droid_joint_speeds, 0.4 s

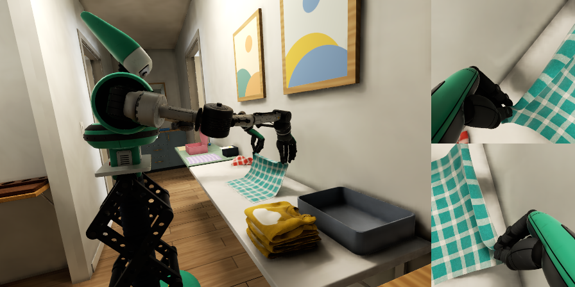R joints 74 23 -70 51 80 -62 -25, 644 -134 148, -9 -11 -99, 68 72 -14, 0, tips 16 42 125, 21 53 126, 6 50 126, -13 47 121, -28 49 109. L joints 69 22 -63 59 55 -67 16, 642 122 147, -17 5 -98, -94 29 18, 0, tips 15 -40 125, 21 -52 126, 3 -49 125, -13 -47 122, -28 -49 109. Torso joints 330. Base. Camera 102 -948 408, 27 95 -16, 95 -29 -9

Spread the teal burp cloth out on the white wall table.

[-0.06, 0.04, 0.03, 0.05, 0.02, 0.08, -0.05, 1.00, 0.000, 0.000, 0.000, 0.000, 0.000, 0.000, 0.000, 0.000, 0.000, 0.000, 0.000, 0.000, 0.000, 0.000, 0.000, -0.07, 0.05, -0.01, 0.11, -0.07, 0.08, 0.10, 1.00, 0.000, 0.000, 0.000, 0.000, 0.000, 0.000, 0.000, 0.000, 0.000, 0.000, 0.000, 0.000, 0.000, 0.000, 0.000, 0.000, 0.000, 0.000, 0.000]
